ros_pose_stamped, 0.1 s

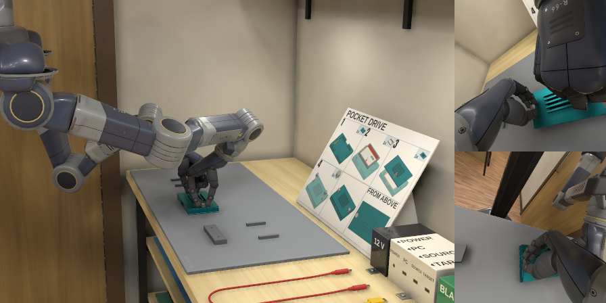R 499 -10 40, -1 0 -100, -89 46 1, 8, tips 15 31 125, 24 54 126, 7 54 126, -10 40 66, -21 39 60. L 498 109 40, 1 0 -100, -97 -22 0, 7, tips 15 -36 125, 24 -58 126, 6 -59 126, -10 -40 66, -21 -39 60. Base. Camera 110 -1536 575, 28 93 -25, 96 -29 0
right_pose: {position: {x: 0.4987, y: -0.0102, z: 0.0404}, orientation: {x: 0.517, y: -0.856, z: -0.003, w: 0.002}}
right_gripper: {position: 0.0075}
right_thumb: {thumb_x: 0.0150, thumb_y: 0.0314, thumb_z: 0.1251}
right_index: {index_x: 0.0243, index_y: 0.0541, index_z: 0.1259}
right_middle: {middle_x: 0.0068, middle_y: 0.0537, middle_z: 0.1262}
right_ring: {ring_x: -0.0100, ring_y: 0.0403, ring_z: 0.0660}
right_little: {little_x: -0.0211, little_y: 0.0388, little_z: 0.0597}
left_pose: {position: {x: 0.4982, y: 0.1087, z: 0.0402}, orientation: {x: -0.782, y: 0.623, z: -0.003, w: 0.000}}
left_gripper: {position: 0.0075}
left_thumb: {thumb_x: 0.0151, thumb_y: -0.0360, thumb_z: 0.1248}
left_index: {index_x: 0.0240, index_y: -0.0584, index_z: 0.1256}
left_middle: {middle_x: 0.0064, middle_y: -0.0586, middle_z: 0.1257}
left_ring: {ring_x: -0.0099, ring_y: -0.0403, ring_z: 0.0656}
left_little: {little_x: -0.0215, little_y: -0.0390, little_z: 0.0595}
base: {forward: 0.0000, left: 0.0000, turn_left: 0.000}

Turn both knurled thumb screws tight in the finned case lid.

right_pose: {position: {x: 0.4997, y: -0.0108, z: 0.0384}, orientation: {x: 0.517, y: -0.856, z: -0.002, w: 0.003}}
right_gripper: {position: 0.0000}
right_thumb: {thumb_x: 0.0160, thumb_y: 0.0484, thumb_z: 0.1191}
right_index: {index_x: 0.0223, index_y: 0.0441, index_z: 0.1229}
right_middle: {middle_x: 0.0058, middle_y: 0.0497, middle_z: 0.1222}
right_ring: {ring_x: -0.0100, ring_y: 0.0403, ring_z: 0.0630}
right_little: {little_x: -0.0201, little_y: 0.0388, little_z: 0.0567}
left_pose: {position: {x: 0.4985, y: 0.1088, z: 0.0386}, orientation: {x: -0.782, y: 0.623, z: -0.003, w: 0.000}}
left_gripper: {position: 0.0000}
left_thumb: {thumb_x: 0.0161, thumb_y: -0.0490, thumb_z: 0.1198}
left_index: {index_x: 0.0229, index_y: -0.0518, index_z: 0.1228}
left_middle: {middle_x: 0.0054, middle_y: -0.0514, middle_z: 0.1219}
left_ring: {ring_x: -0.0099, ring_y: -0.0403, ring_z: 0.0627}
left_little: {little_x: -0.0204, little_y: -0.0390, little_z: 0.0566}
base: {forward: 0.0001, left: 0.0000, turn_left: 0.000}
